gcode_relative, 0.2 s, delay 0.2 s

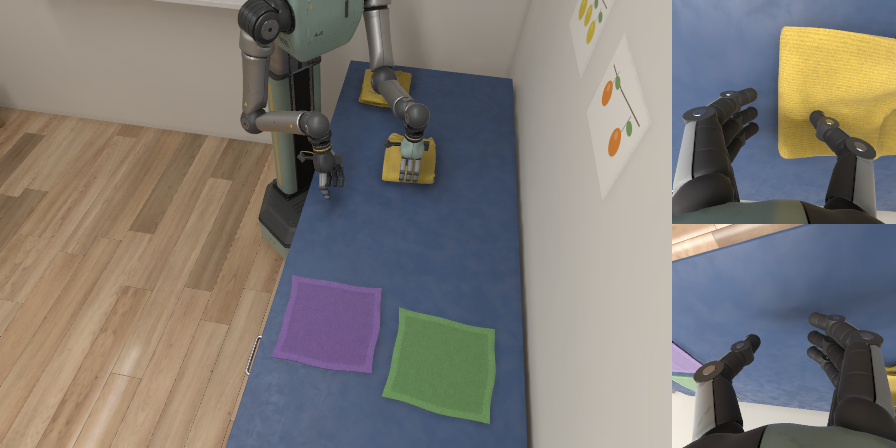R 462 -266 849, 29 0 -96, -52 84 -16, 55, tips 0 -37 145, 23 36 146, 0 36 147, -23 36 147. L 555 3 840, 1 -1 -100, -69 73 -1, 61, tips 0 40 145, 23 -38 147, 0 -39 147, -23 -38 147. Base. Camera 1380 -1001 2071, -50 41 -77, 63 78 0

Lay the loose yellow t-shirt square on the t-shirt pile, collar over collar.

T1 G91 G1 X0.0 Y0.0 Z0.0 A0.0 B0.0 C0.0 S55.8
T2 G91 G1 X-0.4 Y-0.1 Z-4.8 A0.0 B0.0 C0.0 S61.7
